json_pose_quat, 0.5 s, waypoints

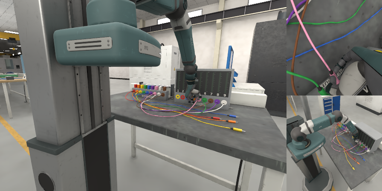R 303 618 45, 69 27 -67, -72 23 -65, 2, tips 17 35 107, 18 57 108, 7 45 62. Base. Camera 261 -334 260, -34 92 -20, 94 35 0
{"arm": {"position": [0.303, 0.618, 0.045], "rotation": [0.380, -0.605, 0.686, -0.140], "gripper": 0.002, "thumb": [0.017, 0.035, 0.107], "index": [0.018, 0.057, 0.108], "middle": [0.007, 0.045, 0.062]}, "base": [0.000, 0.000, 0.000]}

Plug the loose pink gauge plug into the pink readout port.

{"arm": {"position": [0.304, 0.623, 0.045], "gripper": 0.000, "thumb": [0.017, 0.040, 0.105], "index": [0.019, 0.052, 0.104], "middle": [0.007, 0.045, 0.063]}}
